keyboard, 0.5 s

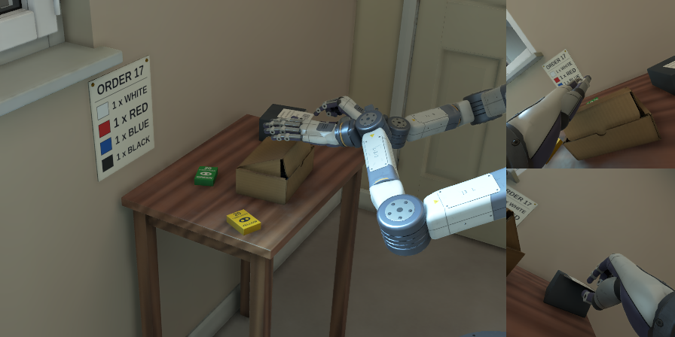R 210 847 1864, -83 45 33, -38 -89 24, 7, tips 15 31 124, 15 62 125, 7 43 74, -10 40 66, -22 39 60. L 131 820 1601, -43 85 31, 84 51 -21, 29, tips 55 -104 74, 26 -143 97, 4 -153 102, -18 -145 98, -40 -123 85. Base. Camera 927, 1 48 88, 100 -2 0

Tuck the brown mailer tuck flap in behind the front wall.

L> d31 f30 w4 k6 q3 j10
